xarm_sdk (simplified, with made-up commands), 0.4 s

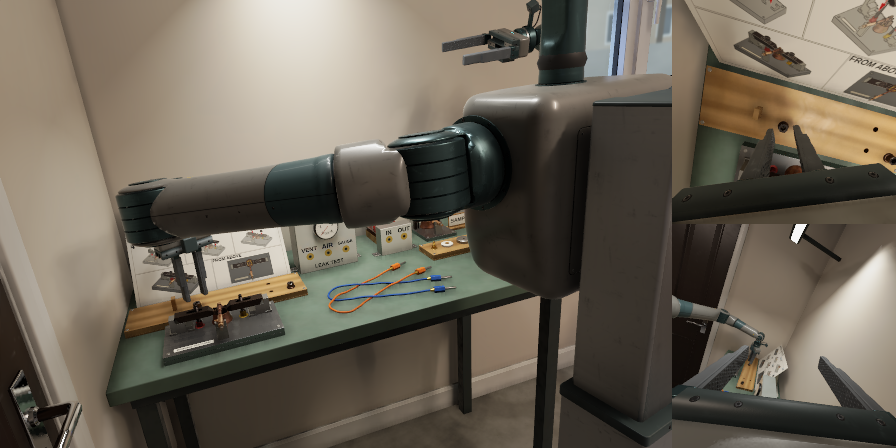R 551 -245 562, 34 94 -7, 91 -30 28, 128. L 675 508 60, 0 0 -100, 24 -97 0, 35. Base. Camera -408 618 546, 85 -41 -32, -46 -88 -10
right.set_servo_cartesian([550.5, -245.0, 561.6, 104.5, -73.3, 146.4])
right.set_gripper_position(850)
left.set_servo_cartesian([674.5, 507.6, 60.0, 179.9, -0.1, 13.7])
left.set_gripper_position(233)
base.move(0.0, 0.0, 0.0)

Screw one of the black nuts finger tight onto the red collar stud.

right.set_servo_cartesian([549.5, -245.3, 561.9, 104.2, -73.2, 146.7])
left.set_servo_cartesian([677.2, 510.0, 57.5, 179.9, 0.0, 17.7])
base.move(0.1, 0.0, 0.0)
